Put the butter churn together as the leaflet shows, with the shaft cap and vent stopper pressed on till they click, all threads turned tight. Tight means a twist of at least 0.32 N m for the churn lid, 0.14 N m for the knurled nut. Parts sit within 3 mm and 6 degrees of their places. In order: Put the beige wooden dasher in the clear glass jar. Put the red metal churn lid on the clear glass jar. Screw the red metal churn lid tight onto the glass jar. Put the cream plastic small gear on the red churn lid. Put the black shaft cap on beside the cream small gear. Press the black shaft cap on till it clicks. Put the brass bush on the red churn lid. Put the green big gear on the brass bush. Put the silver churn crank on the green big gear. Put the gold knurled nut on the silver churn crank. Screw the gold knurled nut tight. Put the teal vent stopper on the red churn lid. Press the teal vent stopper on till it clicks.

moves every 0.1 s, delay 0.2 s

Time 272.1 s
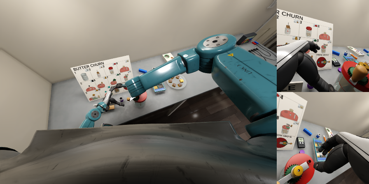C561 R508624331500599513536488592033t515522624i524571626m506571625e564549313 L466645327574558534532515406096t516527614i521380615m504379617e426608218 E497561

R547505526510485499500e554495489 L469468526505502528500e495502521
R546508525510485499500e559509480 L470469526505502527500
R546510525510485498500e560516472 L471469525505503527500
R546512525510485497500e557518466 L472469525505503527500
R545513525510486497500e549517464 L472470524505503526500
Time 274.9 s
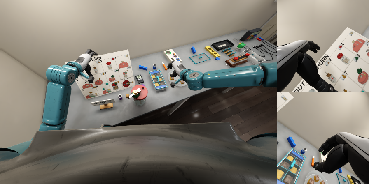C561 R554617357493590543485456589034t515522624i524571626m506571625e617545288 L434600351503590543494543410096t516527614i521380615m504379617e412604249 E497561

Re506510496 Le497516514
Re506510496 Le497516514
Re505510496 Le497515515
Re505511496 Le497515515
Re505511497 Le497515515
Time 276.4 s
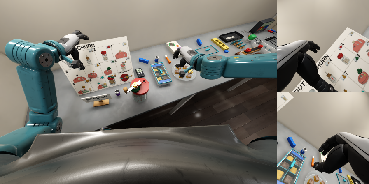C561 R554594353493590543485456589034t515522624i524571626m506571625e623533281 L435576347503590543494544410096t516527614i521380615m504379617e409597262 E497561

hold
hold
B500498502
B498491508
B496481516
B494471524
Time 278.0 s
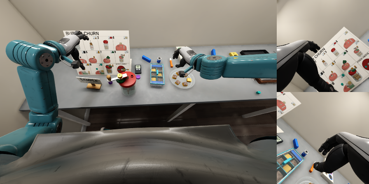C560 R554594353493590543485456589034t515522624i524571626m506571625e623533281 L435576347503590543494544410096t516527614i521380615m504379617e409597262 E497561

B490447546
B491453541
B492460535
B493469527
B495478519
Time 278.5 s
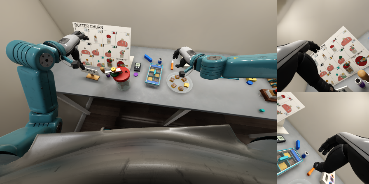C561 R554594353493590543485456589034t515522624i524571626m506571625e622533281 L434576347503590543494544410096t516527614i521380615m504379617e408597262 E497561

B497488511
hold
hold
hold
hold
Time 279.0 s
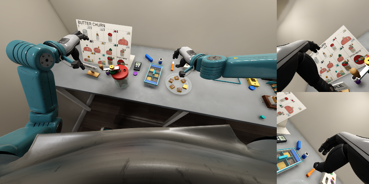C561 R554594353493590543485456589034t515522624i524571626m506571625e623533281 L435576347503590543494543410096t516527614i521380615m504379617e409597262 E497561

hold
hold
hold
E499500
E487495
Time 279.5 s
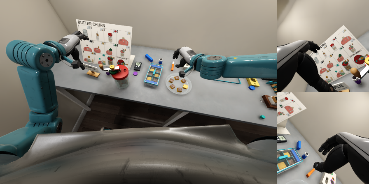C561 R554594353493590543485456589034t515522624i524571626m506571625e623533281 L435576347503590543494543410096t516527614i521380615m504379617e409597262 E497561

E461485
E427471
E397459
E377451
E373449
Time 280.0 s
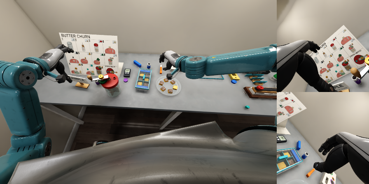C555 R522596361482590540463456582034t515522624i524571626m506571625e607535309 L408578325492590543517543412096t516527614i521380615m504379617e405599235 E482555

E384454
E410464
E445478
hold
hold
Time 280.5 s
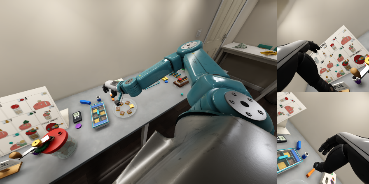C542 R448600350463590524424456549034t515522624i524571626m506571625e548540352 L372583257470590531562543435096t516527614i521380615m504379617e418604180 E450542

hold
hold
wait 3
Re505508500
Re509519499
Re510522498
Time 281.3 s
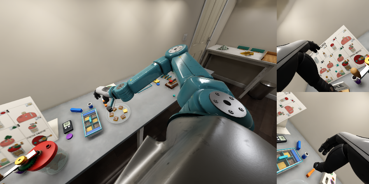C541 R444600348463590522423456546034t515522624i524571626m506571625e544541353 L371583252469590530564543437096t516527614i521380615m504379617e420604178 E448541

Re507521497
Re507520497
Re506521496
Re506519496
Re506520495
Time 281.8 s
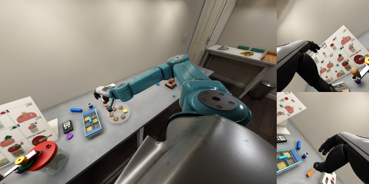C541 R444600348463590522423457546034t515522624i524571626m506571625e549552352 L371583252469590530564543437096t516527614i521380615m504379617e420604178 E448541

Re505519495
Re504520494
Re504521493
Re504522492
Re503523491
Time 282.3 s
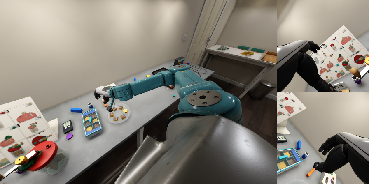C541 R444600347463590522423457546034t515522624i524571626m506571625e551563349 L371583252469590530564543437096t516527614i521380615m504379617e420604177 E448541

Re502525490
Re501526489
Re500527487
Re499529484
Re497531481
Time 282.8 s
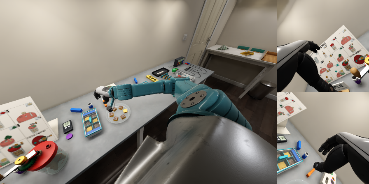C541 R444600348463590522423457546034t515522624i524571626m506571625e553576343 L371583252469590530564543437096t516527614i521380615m504379617e420604178 E448541

Re495532479
Re493533476
Re493527479
hold
hold
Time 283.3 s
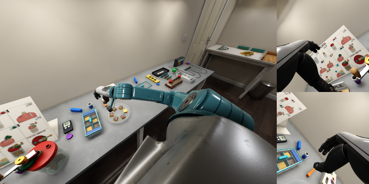C541 R444600348463590522423457546034t515522624i524571626m506571625e550592332 L371583252469590530564543437096t516527614i521380615m504379617e420604178 E448541

R504500502500502500500
R511501505500505500500
R521504509500509500500
R531506513499513500500
R539508516499516500500
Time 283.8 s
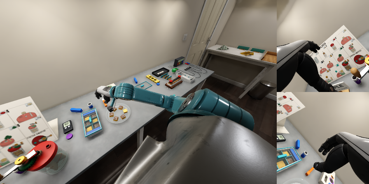C541 R448601349464590524425457550034t515522624i524571626m506571625e554593330 L371583252469590530564543437096t516527614i521380615m504379617e420604178 E448541

R543508519499518500500
R546509520499519499500
R546509520499519499500
R546509520499519500500
R546509521499519500500
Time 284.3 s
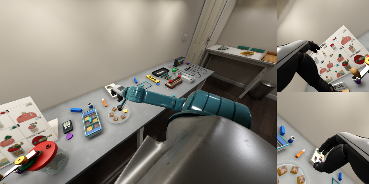C541 R470605359473591532444458572034t515522624i524571626m506571625e569592323 L371583252469590530564543437096t516527614i521380615m504379617e420604178 E448541

R546509521499519499500
R545509521498519499500
R545509521499519500500e515500482
R546509520499519500500e513500483
R546509520498519499500e510501485
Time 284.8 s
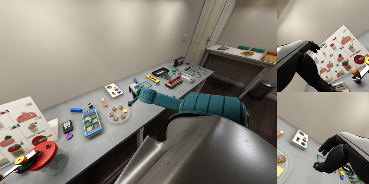C541 R495609370485592537472460587034t515522624i524571626m506571625e580591313 L371583252469590530564543437096t516527614i521380615m504379617e420604178 E448541

R546509521497519500500e507501487
R546509522496519501500e506500489
R546509522494518501500
R546508522493518501500
R546508522493518502500
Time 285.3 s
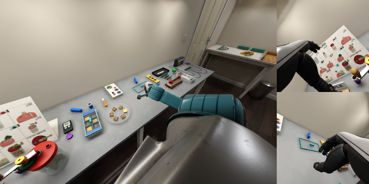C541 R521615382496594535505466594034t515522624i524571626m506571625e585592306 L371583252469590530564543437096t516527614i521380615m504379617e420604177 E448541

R546508522493517502500e501498501
R546509521493517502500e501496505
R547508522493518502500e499497507
R546508522493518502500e497497510
R546508522493517502500e497495513
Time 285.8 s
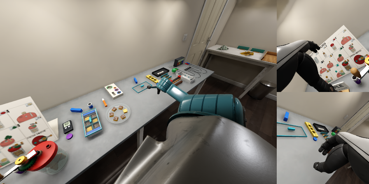C541 R546619393501598521536480591034t515522624i524571626m506571625e585591307 L371583252469590530564543437096t516527614i521380615m504379617e420604177 E448541

R546508522493517502500e496494515
R547509522493517502500e495492518
R546509522493517501500
R540512519494515501500
R532515515496512501500
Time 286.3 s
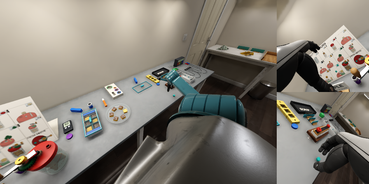C541 R571624404501600507564494576034t515522624i524571626m506571625e583587316 L371583252469590530564543437096t516527614i521380615m504379617e420604178 E448541

R522519510497508500500
R512519506499505500500
R505516503500502500500
R501511500
R500505500
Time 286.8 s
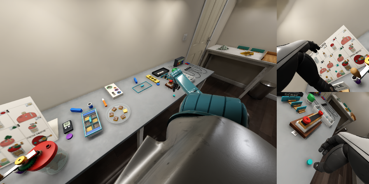C541 R584633410500600500576500564034t515522624i524571626m506571625e579586322 L371583252469590530564543437096t516527614i521380615m504379617e420604177 E448541

hold
hold
hold
R500503500
R500507500
R500512500
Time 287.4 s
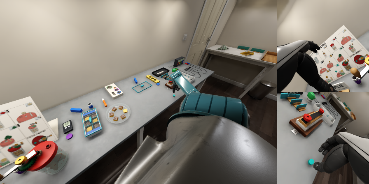C541 R584635410500600500576500565034t515522624i524571626m506571625e578586322 L371583252469590530564543437096t516527614i521380615m504379617e420604178 E448541

R500516500
R501519499
R500520500
R500518500
R500514500
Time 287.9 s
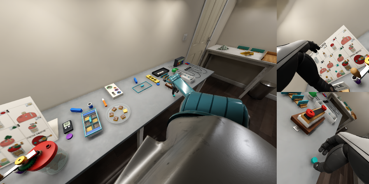C541 R584643410500600500576500565034t515522624i524571626m506571625e576589322 L371583252469590530564543437096t516527614i521380615m504379617e420604177 E448541

R500509500
R500505500
hold
R500501500
Rt500502500i500496500m500497500
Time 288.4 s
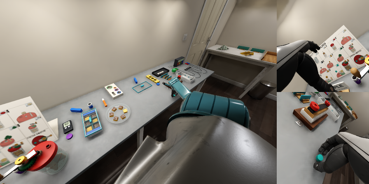C541 R584649410500600500576500565034t515522624i524571626m506571625e574590322 L371583252469590530564543437096t516527614i521380615m504379617e420604177 E448541

Rt500505500i500494500m500495500
Ri500494500m500495500
Rt500504500i500494500m500495500
Rt500504500i500494500m500495500
Ri500494500m500495500
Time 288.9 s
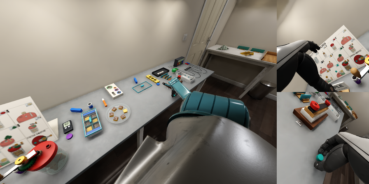C541 R584649410500600500576500565024t515527624i524565626m506566625e574590322 L371583252469590530564543437096t516527614i521380615m504379617e420604177 E448541

Rt500504500i500494500m500495500
Rt500504500i500494500m500495500
Rt500499500i500498499m500495500
Rt500504499i500497499m500498499
Rt501511497i499495498m500497498
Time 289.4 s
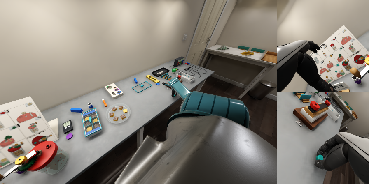C541 R584649410500600500576500565014t515529625i524557626m506560626e574590322 L371583252469590530564543437096t516527614i521380615m504379617e420604178 E448541

Rt501516495i499494498m500496497
Rt501512497i499495498m500496498
Rt501512497i498494498m499494498
Ri498493498
hold
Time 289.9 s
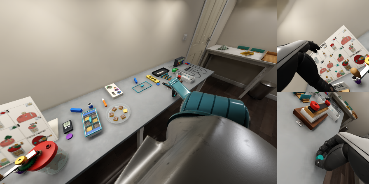C541 R584649410500600500576500565012t515531624i524557626m507560625e574590322 L371583252469590530564543437096t516527614i521380615m504379617e420604178 E448541

Rt502512497m500494497
hold
Rt502513496m500494497
E502500
E517502
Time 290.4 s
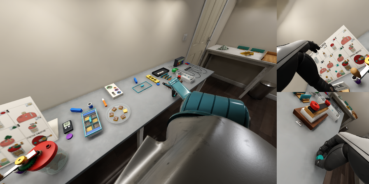C541 R584649410500600500576500565012t515531624i524556626m506559625e574590322 L371583252469590530564543437096t516527614i521380615m504379617e420604177 E448541

E543504
E576507
E607510
E630512
E641514
